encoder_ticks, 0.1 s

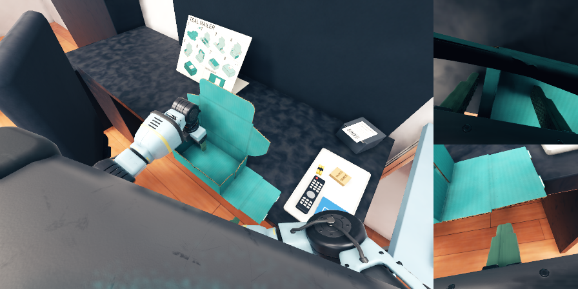R joints 68 -11 -127 88 14 -110 139, 314 28 736, 77 -26 -58, -32 -95 1, 0. L joints 49 19 -23 71 28 -88 -5, 557 282 756, 14 -4 -99, -33 -95 -1, 76. Torso joints 473. Base. Head 21 53. Camera 134 27 1385, 56 22 -80, 36 -93 0
2820,1925,607,3044,2208,798,3634,0,2608,2267,1787,2858,2368,1051,1991,76,473,0,0,2048,2287,2650

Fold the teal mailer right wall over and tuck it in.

2775,1951,623,2948,2098,838,3586,0,2603,2261,1775,2845,2343,1077,2002,76,472,0,0,2048,2287,2650
